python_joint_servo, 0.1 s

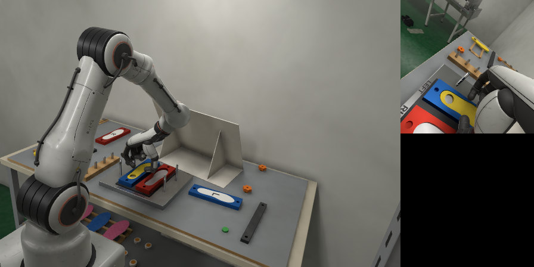R joints 4 21 110 23 70 -140, 538 94 53, 1 -3 -100, -2 100 -3, 23, tips 24 35 155, 24 97 156, 9 62 96, -15 59 83, -31 57 77. Torso joints 501. Base. Camera -344 -496 683, 85 34 -39, 42 -90 11
arm.servo_j([0.065, 0.368, 1.917, 0.398, 1.227, -2.437])
arm.gripper.move(0.023)
arm.move_thumb(0.024, 0.035, 0.155)
arm.move_index(0.024, 0.097, 0.156)
arm.move_middle(0.009, 0.062, 0.096)
arm.move_ring(-0.015, 0.059, 0.083)
arm.move_little(-0.031, 0.057, 0.077)
torso.move(0.501)
base.move(0.000, 0.000, 0.000)

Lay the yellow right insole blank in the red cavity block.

arm.move_thumb(0.024, 0.036, 0.155)
arm.move_index(0.024, 0.096, 0.156)
arm.move_ring(-0.014, 0.059, 0.086)
arm.move_little(-0.030, 0.057, 0.077)
